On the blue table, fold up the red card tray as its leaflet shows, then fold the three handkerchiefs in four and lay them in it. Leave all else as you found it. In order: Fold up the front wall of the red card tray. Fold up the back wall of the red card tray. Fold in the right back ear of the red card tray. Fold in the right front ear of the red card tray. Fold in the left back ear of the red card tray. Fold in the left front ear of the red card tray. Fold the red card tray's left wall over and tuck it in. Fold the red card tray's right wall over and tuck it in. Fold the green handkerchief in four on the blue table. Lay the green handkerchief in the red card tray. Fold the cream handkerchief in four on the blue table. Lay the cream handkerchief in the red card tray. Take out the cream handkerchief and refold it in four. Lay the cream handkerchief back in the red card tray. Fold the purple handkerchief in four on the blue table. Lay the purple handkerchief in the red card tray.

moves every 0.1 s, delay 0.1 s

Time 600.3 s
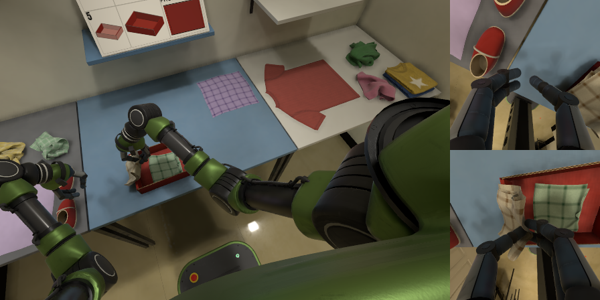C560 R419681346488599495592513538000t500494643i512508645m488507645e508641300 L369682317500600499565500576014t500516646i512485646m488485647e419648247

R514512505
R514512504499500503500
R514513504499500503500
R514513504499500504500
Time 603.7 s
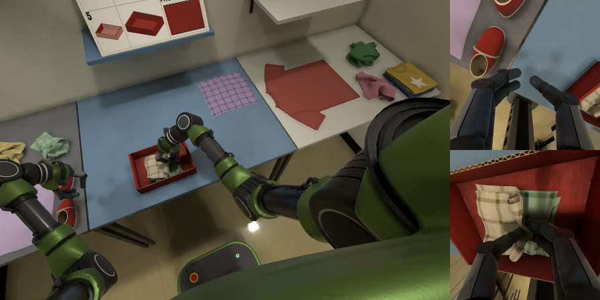C560 R441701355478597491590524537000t500494643i512508645m488507645e522646298 L369681317500600499565500576014t500516646i512485646m488485647e419648247

R507497502502500494500t500485502i500511501m500512501
R507497502503500494500t500484503i500513502m500513502
R506497501503500494500t500490502i500509501
R505497501503500493500m500504501
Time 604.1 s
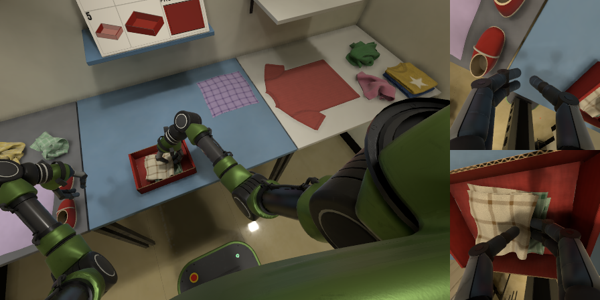C560 R443700356485599494591516538022t500480645i512519646m488519647e521646298 L369681317500600499565500576014t500516646i512485646m488485647e419648247

R505497502503500493500i500501500m500501500
R505497502503500493500
R505497501502500494500
R505497501502500494500
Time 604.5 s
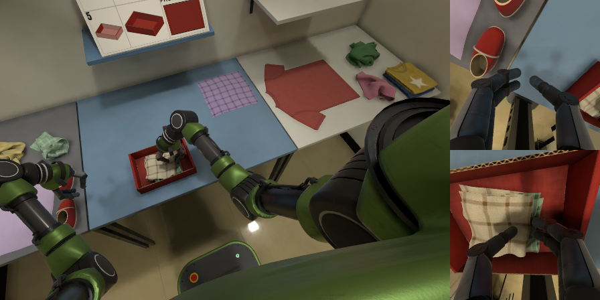C560 R444700357493600497592508538024t500479645i512520646m488520647e520646298 L369681317500600499565500576014t500516646i512485646m488485647e419648247

R505498501503500494500
R505498501503500494500
R505497501503500494500
R504496501502500495500
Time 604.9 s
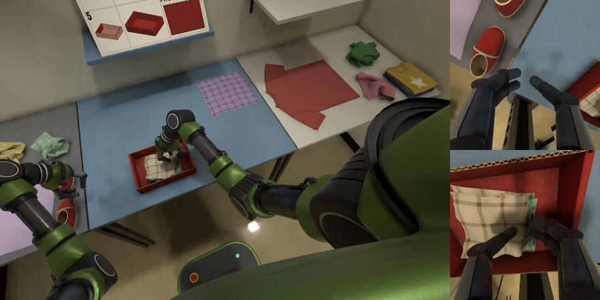C560 R446699357501600501592499538024t500479645i512520646m488520647e519645298 L369681317500600499565500576014t500516646i512485646m488485647e419648247

R503496501501500496500
R503494500501500496500
R504491500502500496500
R504488500
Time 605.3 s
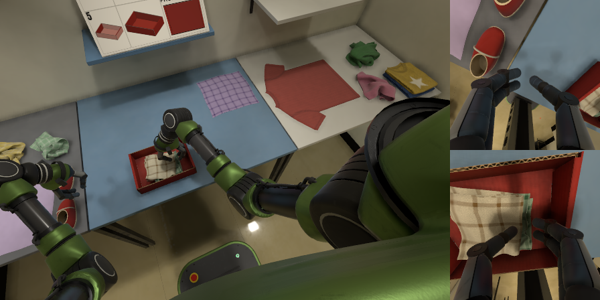C560 R447697358506600502592493538024t500479645i512520646m488520647e518645299 L369682317500600499565500576014t500516646i512485646m488485647e419648247

R503487500
R502486500500500500500
R501486500
R501485500499500501500
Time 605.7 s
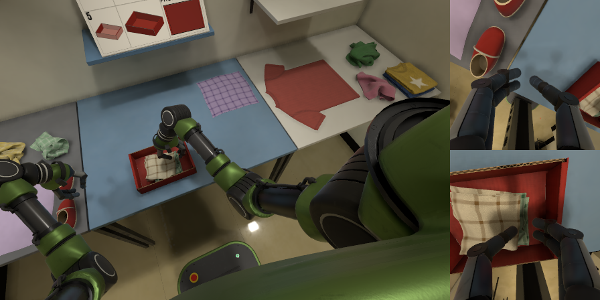C560 R448692358507600503592492538024t500479645i512520646m488520647e518645299 L369681317500600499565500576014t500516646i512485646m488485647e419648247

R501485500
R501485500
R501485499500500501500
R501487499
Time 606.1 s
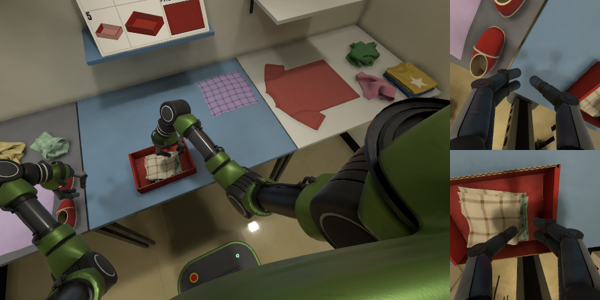C560 R448687358506600503592493538024t500479645i512520646m488520647e517645299 L369682317500600499565500576014t500516646i512485646m488485647e419648247

R501488499500500501500
R501490500499500501500
R501493499
hold
